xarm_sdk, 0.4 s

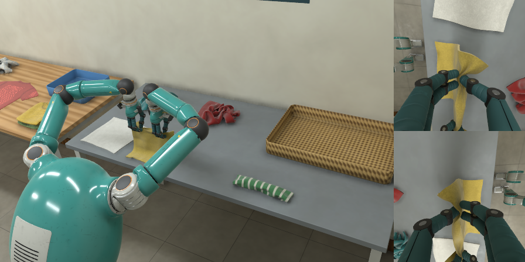R 516 -81 152, 13 0 -99, -99 1 -13, 0, tips 0 -8 143, 12 8 145, -12 8 145. L 518 55 151, 14 0 -99, 99 0 14, 1, tips 0 9 144, 12 -9 145, -12 -8 145. Base. Camera -638 -1022 1153, 69 45 -56, 49 -87 -10
right.set_servo_cartesian([516.0, -80.9, 151.8, -172.5, 0.3, -90.4])
right.set_gripper_position(0)
right.move_thumb(0.0, -8.1, 143.0)
right.move_index(11.5, 8.5, 145.1)
right.move_middle(-11.5, 8.5, 145.3)
left.set_servo_cartesian([518.1, 54.7, 151.2, 172.1, 0.0, 90.0])
left.set_gripper_position(4)
left.move_thumb(0.0, 9.1, 143.7)
left.move_index(11.5, -8.6, 144.7)
left.move_middle(-11.5, -8.5, 144.7)
base.move(0.0, 0.0, 0.0)

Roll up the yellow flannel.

right.set_servo_cartesian([553.0, -81.3, 118.0, -174.9, 0.5, -90.4])
right.move_thumb(0.0, 9.9, 132.6)
right.move_index(11.5, -6.6, 137.6)
right.move_middle(-11.5, -7.4, 137.9)
left.set_servo_cartesian([554.7, 55.2, 117.7, 174.5, 0.1, 90.0])
left.set_gripper_position(0)
left.move_thumb(0.0, -11.0, 132.4)
left.move_index(11.5, 5.8, 137.6)
left.move_middle(-11.5, 6.7, 137.5)
base.move(0.0, -0.2, 0.0)
